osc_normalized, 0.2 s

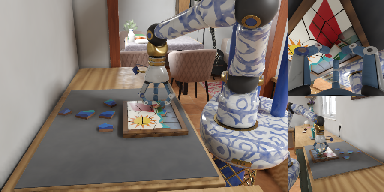R 174 -281 49, 1 0 -100, -78 63 -1, 35, tips 0 -25 132, 21 12 133, -24 13 133. Base. Camera 941 0 407, -85 -37 -37, -39 92 0

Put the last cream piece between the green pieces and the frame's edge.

[-0.164, -0.124, -0.023, 0.006, -0.002, -0.223, 0.71, 0.000, 0.000, 0.000, 0.000, 0.000, 0.000, 0.000, 0.000, 0.000, 0.000, 0.000, 0.000]
